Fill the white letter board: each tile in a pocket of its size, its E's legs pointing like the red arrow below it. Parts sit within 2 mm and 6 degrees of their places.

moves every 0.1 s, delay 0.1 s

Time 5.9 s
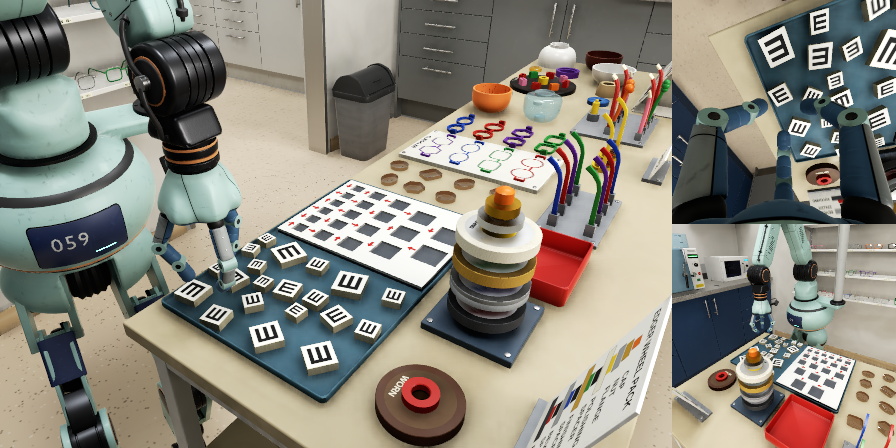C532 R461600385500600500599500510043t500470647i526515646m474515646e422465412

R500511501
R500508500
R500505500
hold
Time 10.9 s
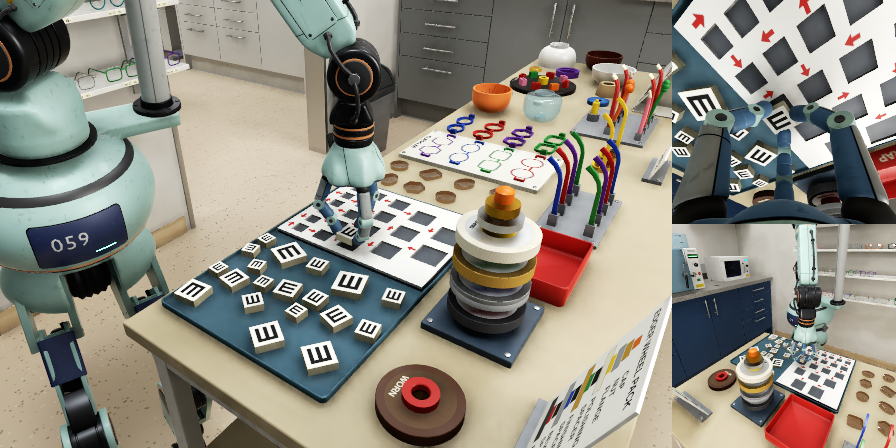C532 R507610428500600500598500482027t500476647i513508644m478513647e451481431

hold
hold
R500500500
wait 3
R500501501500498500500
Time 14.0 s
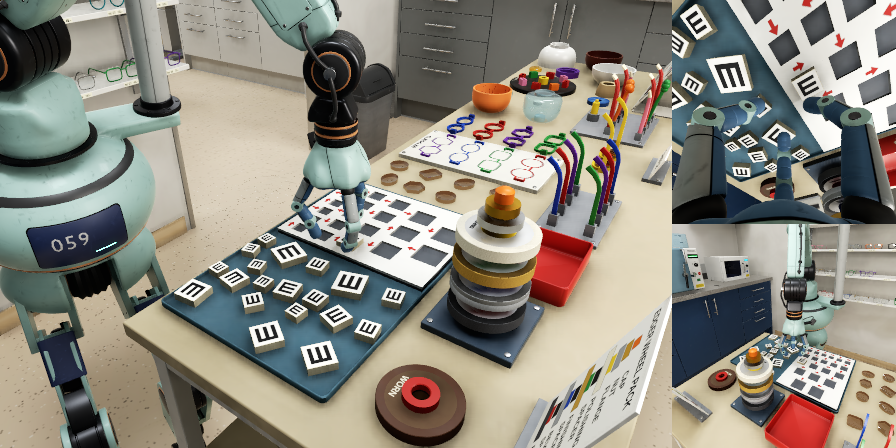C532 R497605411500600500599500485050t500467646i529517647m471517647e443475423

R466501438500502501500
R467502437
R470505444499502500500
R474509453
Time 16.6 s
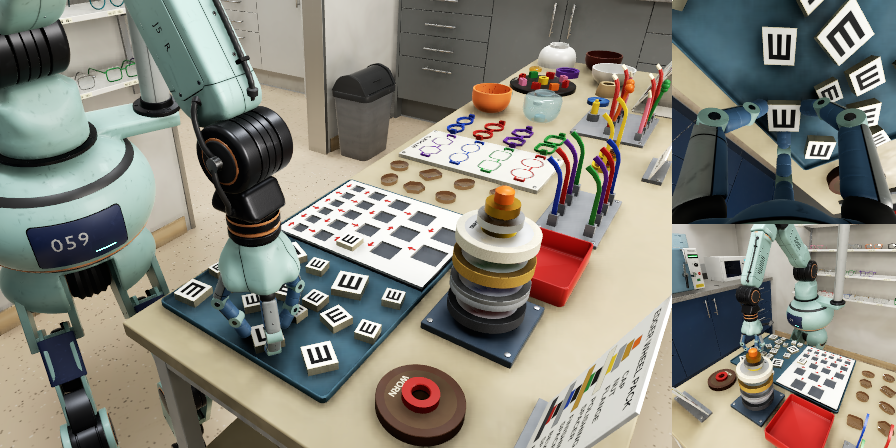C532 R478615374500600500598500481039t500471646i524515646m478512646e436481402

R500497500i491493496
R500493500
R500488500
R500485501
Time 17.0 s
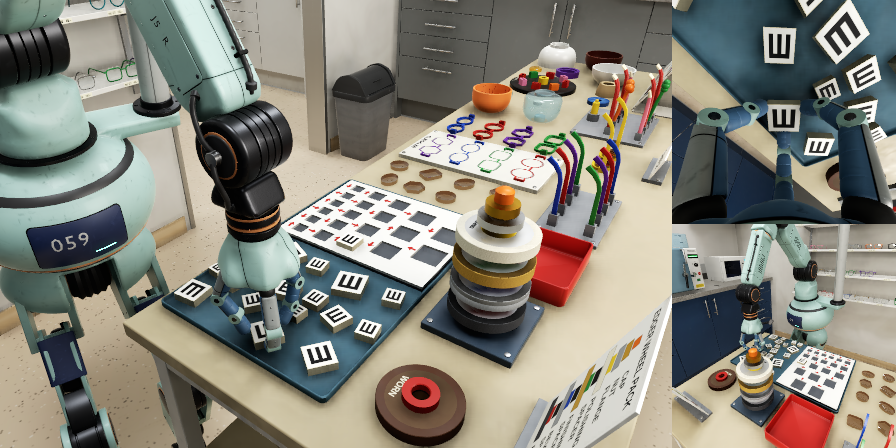C532 R478612374500600500598500481039t500471646i524514646m478512646e435479403

R504484505500502501500
R509486510500505501500
R517492520500509500500
R526496530500514500500
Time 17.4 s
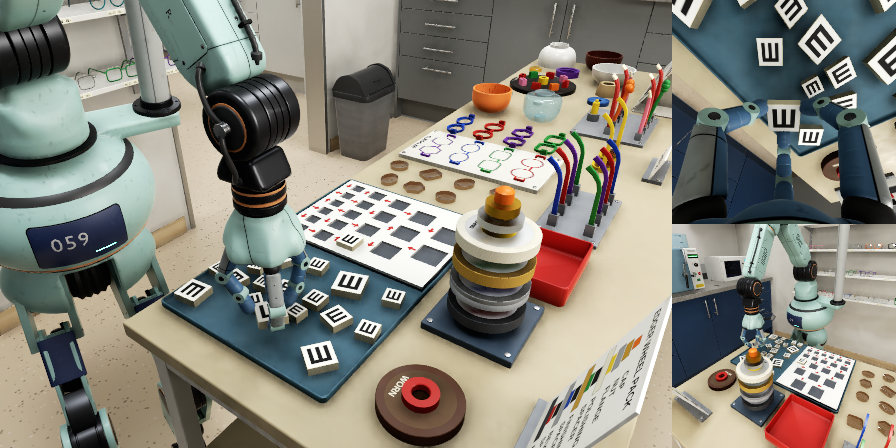C532 R480606377500600500597500476039t500471646i524514646m478512646e434477406

R536499541500519500500
R543500549500523500500
R545500553500524500500t500508497m508496497
R545500554500525499500
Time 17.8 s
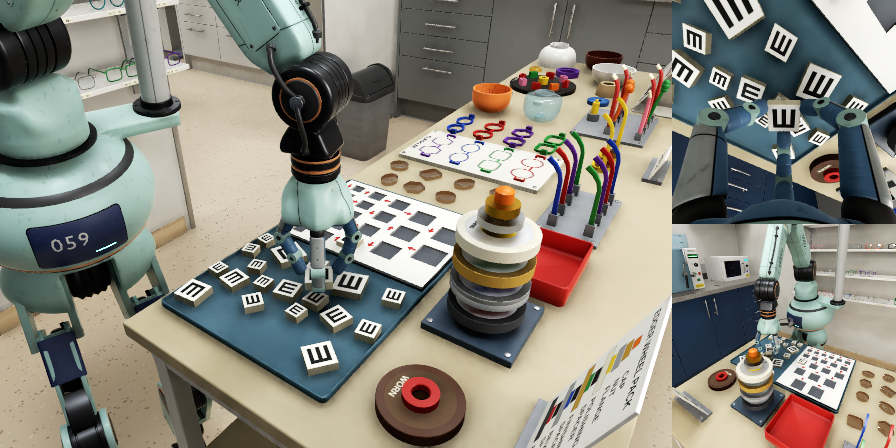C532 R499606399499600500584501445039t500471646i524514646m478512646e444479417

R547500555500526499500
R546501553500525500500
R544502550500524500500
R539502545500522499500
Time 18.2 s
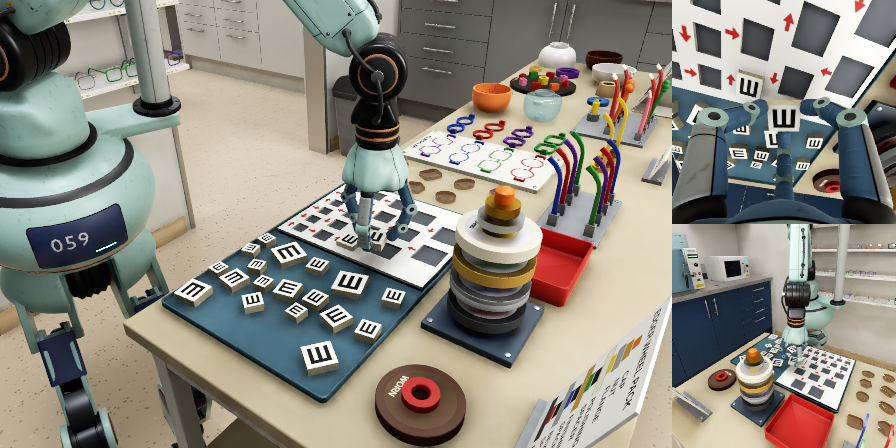C532 R519606422499600499558500418038t500472646i525514646m478513646e454486429

R530504535500517499500
R520507524501512499500
R512509514501507499500
R505508506
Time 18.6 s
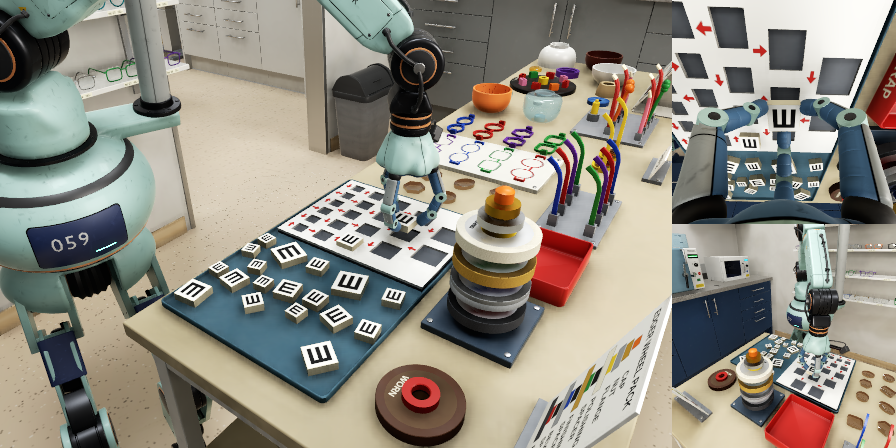C532 R528609434499600500541500409038t500472646i525514646m478513646e460493436

R501507501i491492496m507495497
R500505499
hold
R500501500
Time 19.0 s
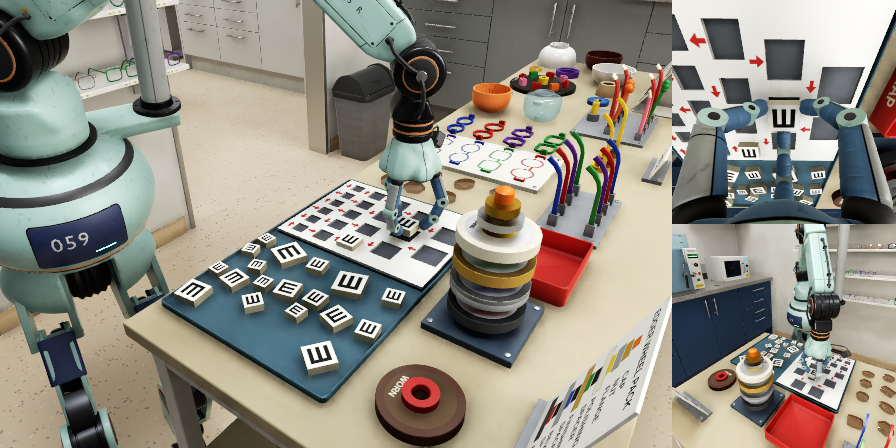C532 R529611434500600500541500409039t500471646i525514646m478512646e461494436

hold
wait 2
R500502500500501500500
R500504500
R500504499
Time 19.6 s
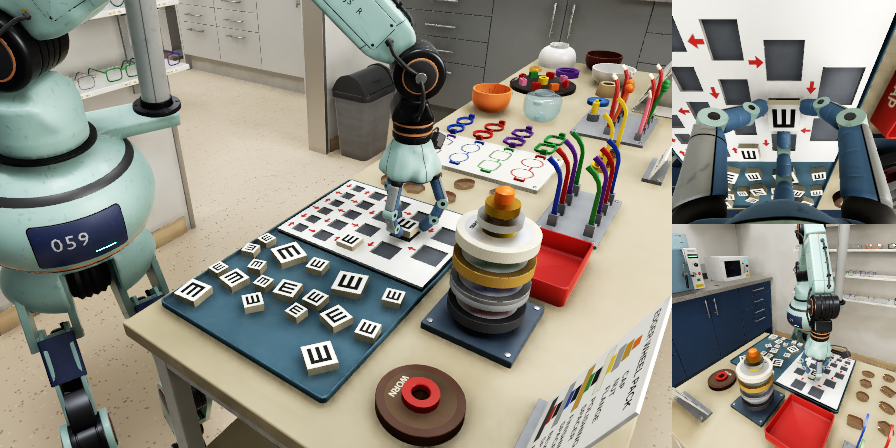C532 R529612434500600500540500408039t500471646i525514646m478512646e461495436

R500504499t500507498i493494497m505497498
R500503500t500502499i498498499m502499499
Rt500499500i501501500m499501500
Rt500497500i503502500m497501500
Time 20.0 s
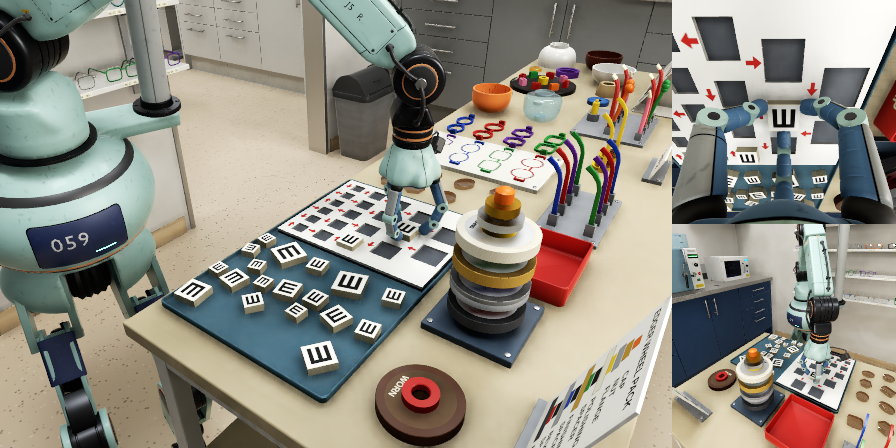C532 R529613434500600500540500408041t500470646i526514646m478513646e462495436

R500499500t500497500m497502500
Rm498501500
Rt500499500m497502500
Ri501500500m497502500
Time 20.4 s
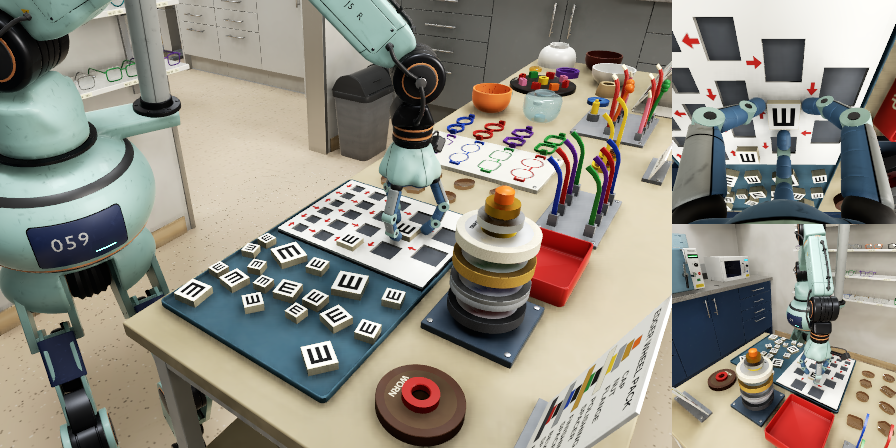C532 R529613434500600500540500408046t500467646i528516646m475514646e461495436

Ri501501500
Rm498502501
R500497500
R500493500t500499501
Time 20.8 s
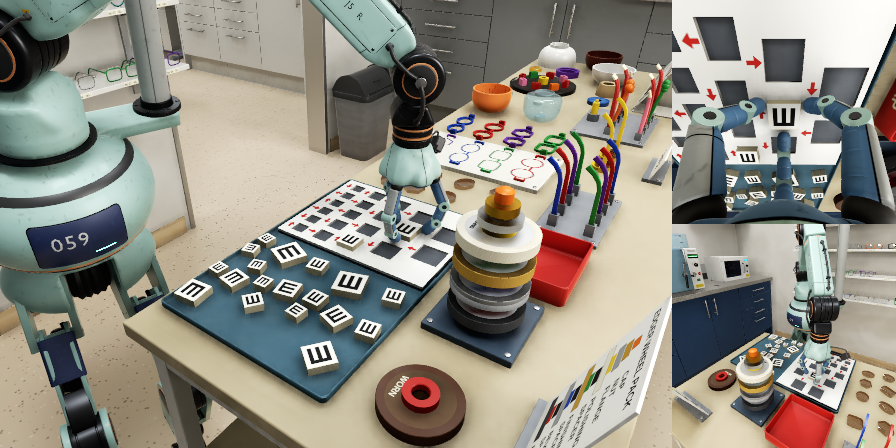C532 R529612434500600500540500408050t500467646i529517646m472517646e461495436

R500489500t500499500
R499487499t500504500i497498500m504497500
R498487493500498500500t500505500
R497488485500496500500i497498500m504497500
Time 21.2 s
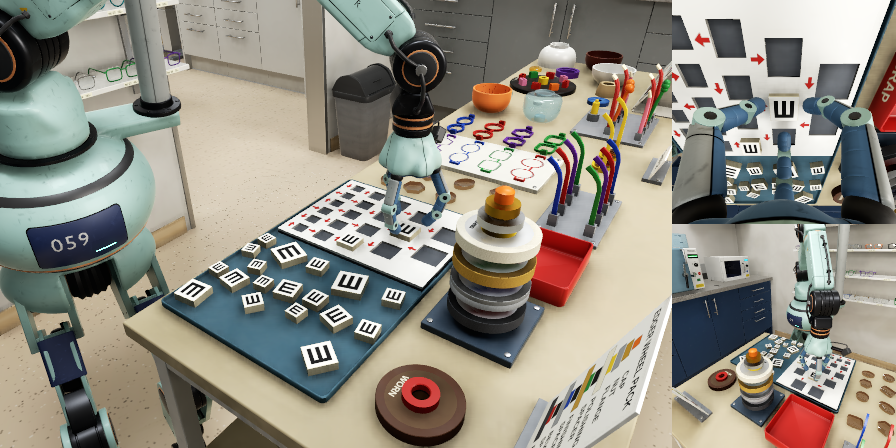C532 R528607433500600500541500409045t500470646i527516646m474515647e459491435

R495492473500492500500t500503500i497498500m503498500
R492496461500488500500t500502499m503498499
R490499447500485500500t500506498i493496498m507496497
R488502440500483500500t500501500i499499500m502499500
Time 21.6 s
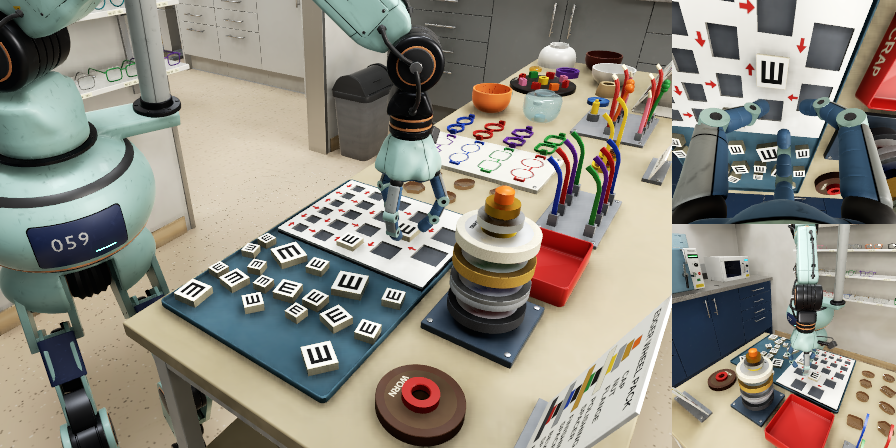C532 R525605416500600500556500417036t500474646i523513646m478512646e456490427

R489506444500483501500t500503500i496498499m505497499
R490509451500485501500t500498501i502501501m497502501
R493511463499489500500m497502501
R495511476499493500500i502501501
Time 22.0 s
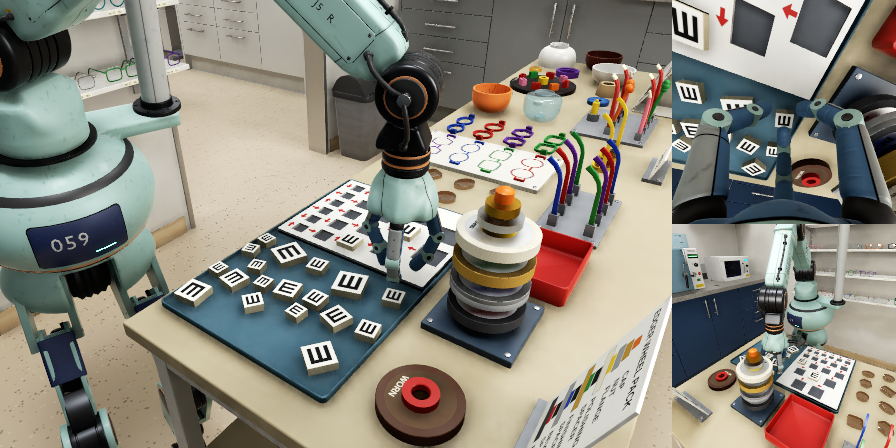C532 R521608395500600500572500431034t500474646i522513646m479512646e455494416

R498509489
R499507496500499500500
hold
R500501500
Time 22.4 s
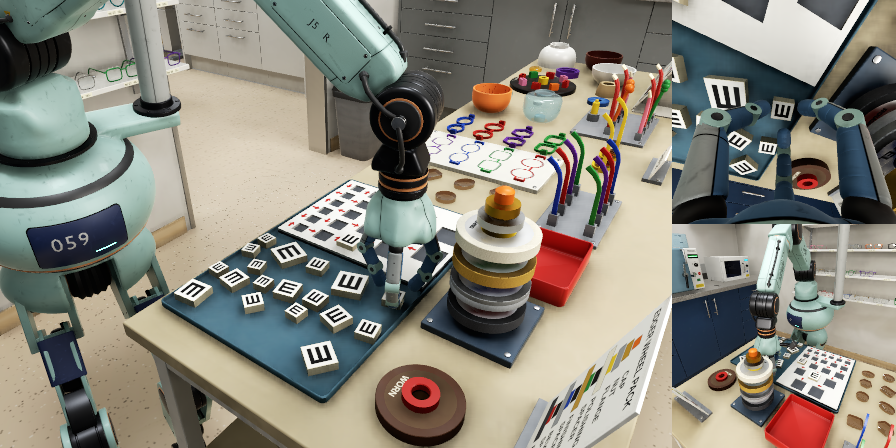C532 R521611392500600500574500433037t500474646i523513646m477513647e455496414

hold
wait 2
R500503501
R500506501
R500507500
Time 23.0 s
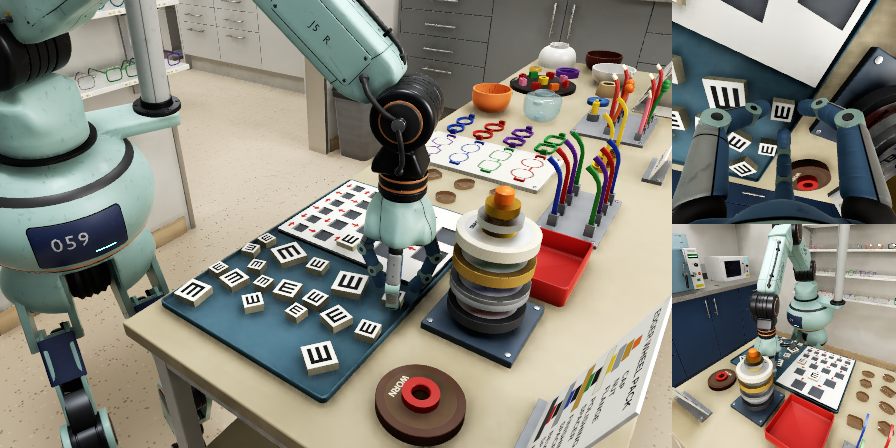C532 R521612392500600500574500433037t500474646i523513646m477513647e456496414

R500506500t500504500i496498500m504498500
R500504500
R500502500t500504500i496498500m504498500
Rt500501500i499500500m501500500
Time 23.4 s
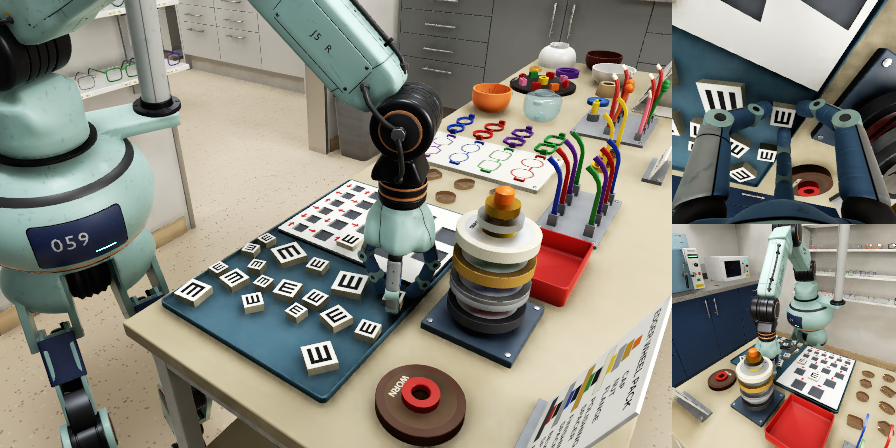C532 R521615392499600500574500433030t500477647i520512647m481511647e456498414

Rt500503499i496497498m504498498
Rt500506497i492495496m508495496
Rt500508496i490493495m510494495
Rt500506497i492494496m507496497
Rt500505499i494496498m504498499
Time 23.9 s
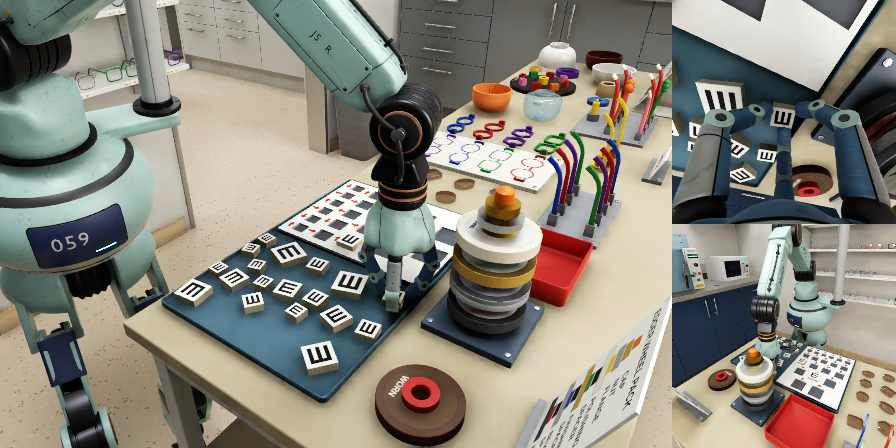C532 R521615392499600500574500433027t500478646i519512646m483510645e456498414

hold
R500497500
R500493500t500505498i494495497m504497498
R500488500
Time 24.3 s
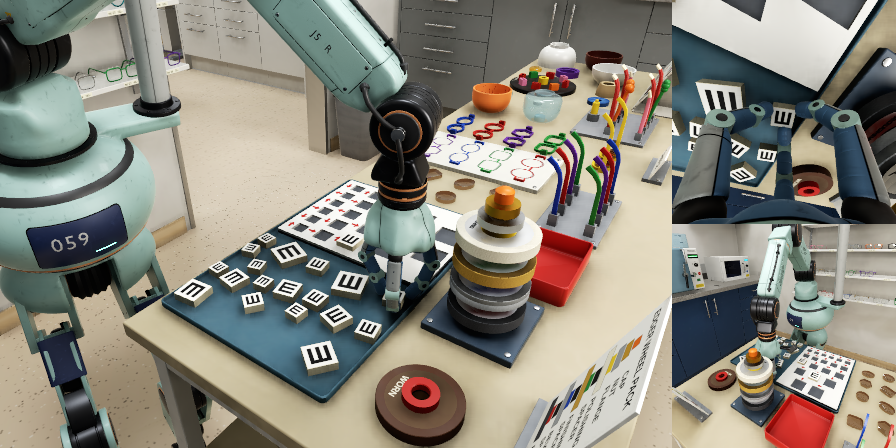C532 R521614392500600500574500433028t500478646i519512646m483511646e456497414

R500485501
R499485506500496500500
R497486513500492500500
R495491524500484500500
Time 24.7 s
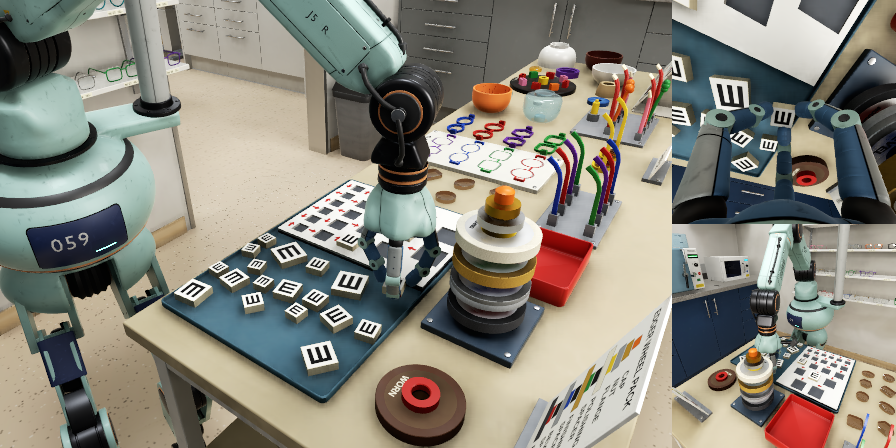C532 R520608394500600500577500436027t500477646i519512646m483510646e454492416

R492496537500476500500
R489499550500468500500
R487499559500462500500
R485500564500459500500t500506498i494494497m505496498
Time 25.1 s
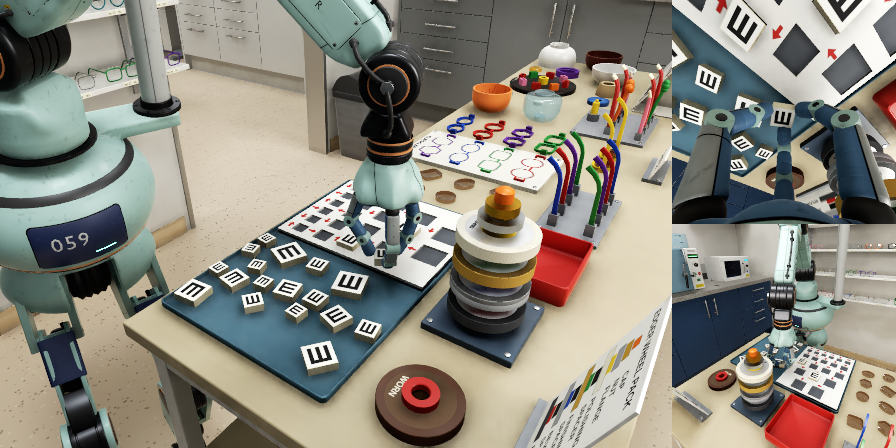C532 R516606412500600499596500472027t500477646i519512646m483510646e452484426

R485500565501458501500t500507497i493493496m506496497
R486501561501460501500t500508497i491493496m507495497
R488501554501465500500
R490504542501473500500
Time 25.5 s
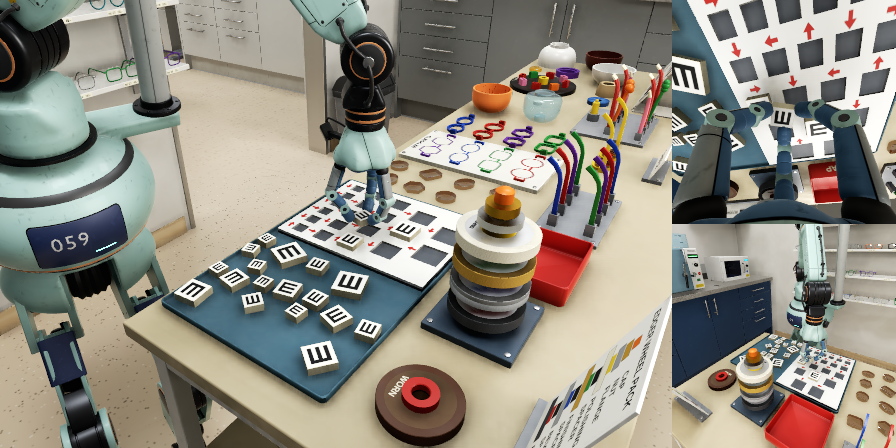C532 R511606436500600499597500526027t500478646i519511646m483510645e451480436

R493507529500481501500t500506498i493494497m504497498
R496509516500489501500i494495497m503497498
R498509507501495500500t500505498i495495498
R500507502
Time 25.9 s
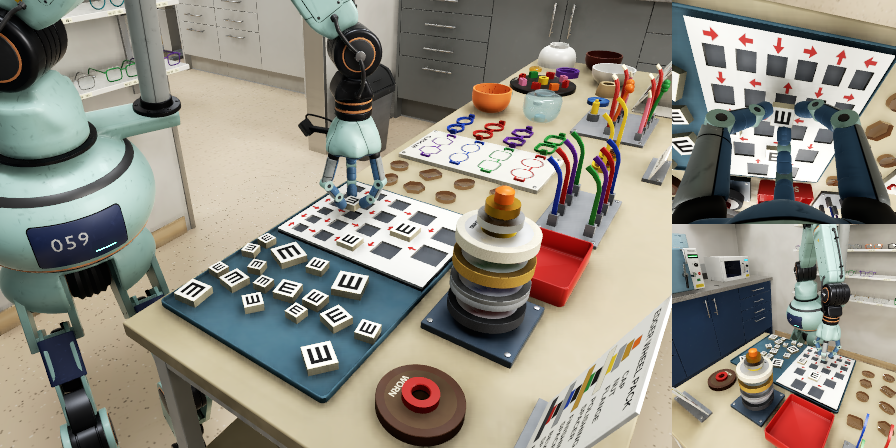C532 R507609450500600499583500555027t500477646i520511646m483510646e452480443

R500505500m503498499
hold
hold
hold
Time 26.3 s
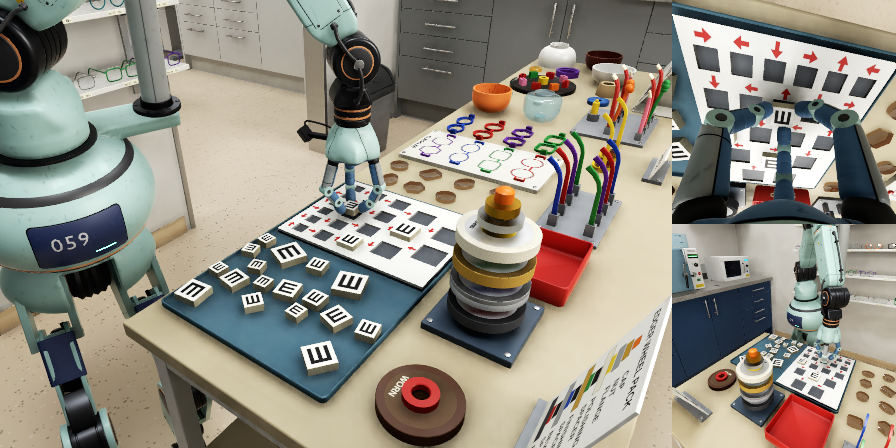C532 R507611451500600500583500556028t500477646i520511646m483510646e453481443

hold
hold
R501502500500502500500
R501504500500503500500
R500505500500503500500
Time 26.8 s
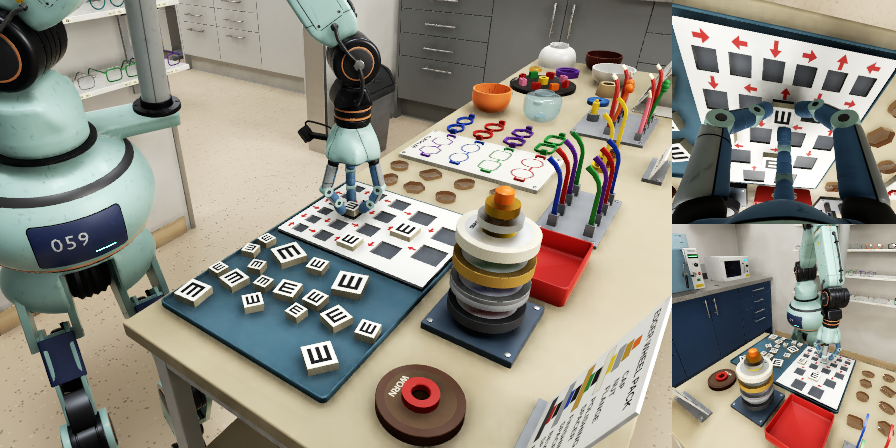C532 R507612451500600500584500554028t500477646i520511646m483510646e453481443

R499504499t500504498i496496498m502498499
R499503499t500501499i499499499m501499499
R500502500t500499500i501501500m499501500
R500500500t500497500i503502500m497502500
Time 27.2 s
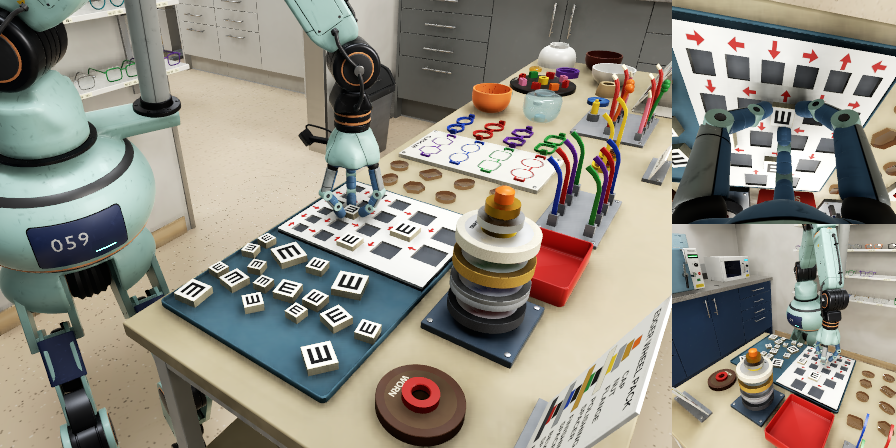C532 R507613450500600500585500552029t500476646i520511646m483510646e454482442

R500499500t500497500m497502500
R500499500i502501500
Rm497502500
Rm497502501
